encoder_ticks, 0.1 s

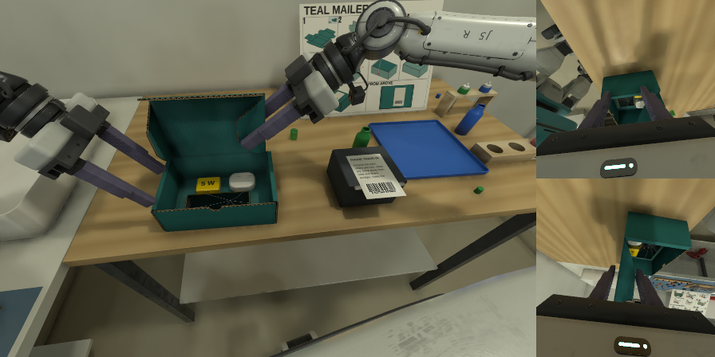R joints 105 57 -102 104 -50 48 -44, 491 -91 136, 16 75 -64, -98 21 0, 48. L joints 89 45 -82 93 -65 80 -55, 466 107 83, -11 -51 -85, 98 -21 0, 70. Torso joints 237. Base. Head -17 49. Camera 143 -23 403, 63 -19 -75, -29 -96 0
3245,2693,888,3237,1483,2594,1547,48,3064,2559,1121,3109,1313,2954,1427,70,237,0,0,2048,1853,2603

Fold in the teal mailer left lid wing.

3246,2721,892,3251,1485,2608,1538,48,3060,2550,1110,3101,1305,2958,1430,70,236,0,0,2048,1854,2603
